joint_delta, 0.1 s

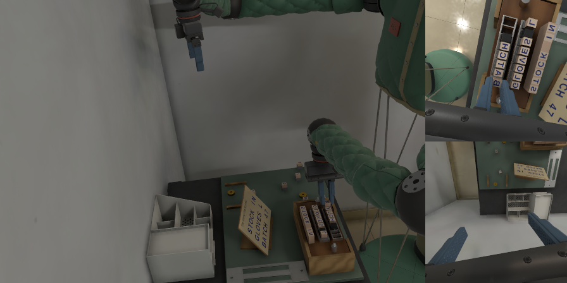R joints 85 38 -67 106 -89 110 -113, 746 -131 528, 0 0 -100, 0 100 0, 110. L joints 72 43 -109 133 56 -90 -5, 461 145 122, 4 21 -98, 98 -20 0, 15. Torso joints 787. Camera 904 1076 961, -12 -85 -51, -97 21 -13

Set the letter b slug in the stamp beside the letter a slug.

L494498497495492504499495
